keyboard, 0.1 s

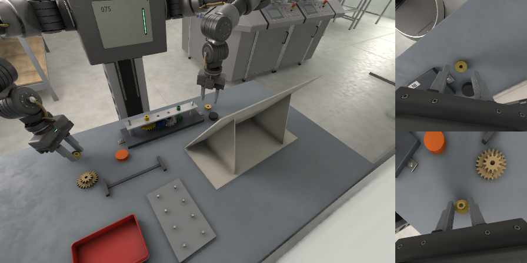R -364 522 388, 33 95 -1, -8 1 -100, 29. L 82 497 690, 0 100 1, 96 0 -27, 46. Base. Camera 1401, 5 71 70, 100 -6 0

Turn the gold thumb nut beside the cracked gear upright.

R> d1 i1 j10 x12
